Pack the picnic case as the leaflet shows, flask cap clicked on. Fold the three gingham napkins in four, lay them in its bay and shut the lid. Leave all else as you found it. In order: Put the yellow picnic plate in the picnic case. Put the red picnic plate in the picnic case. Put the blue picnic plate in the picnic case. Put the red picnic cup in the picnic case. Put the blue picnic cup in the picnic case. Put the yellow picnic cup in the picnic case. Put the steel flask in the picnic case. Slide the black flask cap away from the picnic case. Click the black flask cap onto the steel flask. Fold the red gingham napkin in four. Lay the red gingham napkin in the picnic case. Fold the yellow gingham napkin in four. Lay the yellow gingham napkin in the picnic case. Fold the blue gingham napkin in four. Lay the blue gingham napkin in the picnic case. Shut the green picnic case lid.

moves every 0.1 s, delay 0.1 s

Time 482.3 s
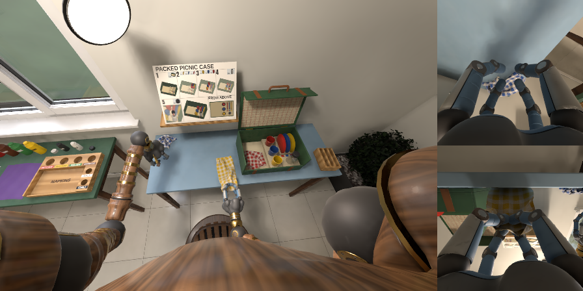C557 R521728324490516598428430504006t500485674i510497672m497511671r490500671e601656212 L405713369499598518475517405036t500528679i528500679m500472679r472500679e397661254

R499480508500500500500e500496492
R500480508
R499481508500500500500
R499481508
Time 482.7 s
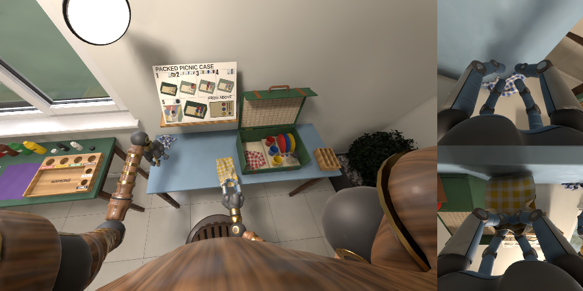C557 R520719328490517598428431505006t500485674i510497672m497511671r490500671e601654209 L405713369499598518475517405036t500528679i528500679m500472679r472500679e397661254

R500480509
R500479509499500500500
R499480508
R499480506
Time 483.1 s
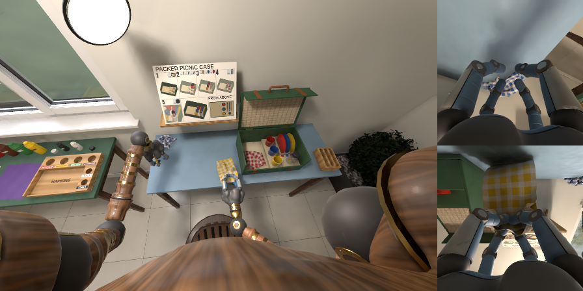C557 R520710333490519598428431506006t500485674i510497672m497511671r490500671e601653206 L405713368499598517475517405036t500528679i528500679m500472679r472500679e397661254

R500480505
R500479504500500500500
R500479504499500500500
R501479502
